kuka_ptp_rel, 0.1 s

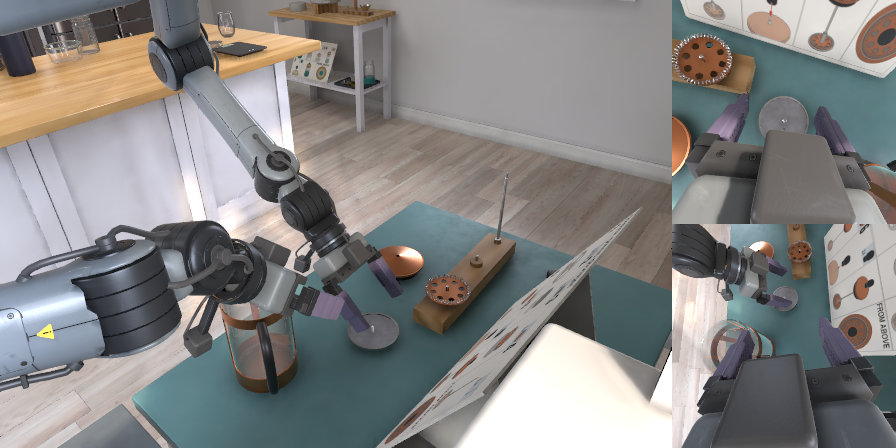R joints 0 29 -51 113 -34 -36 21, 276 56 214, 18 68 -70, 97 -26 0, 94. L joints -30 22 -18 95 1 -16 13, 325 222 64, 67 -19 -72, -28 -96 0, 94. Torso joints 672. Base. Camera 528 -390 636, -34 77 -53, 93 37 -6

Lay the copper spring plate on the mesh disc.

L: PTP_REL {A1 0.31, A2 -1.53, A3 1.67, A4 1.92, A5 2.47, A6 -4.03, A7 1.10}
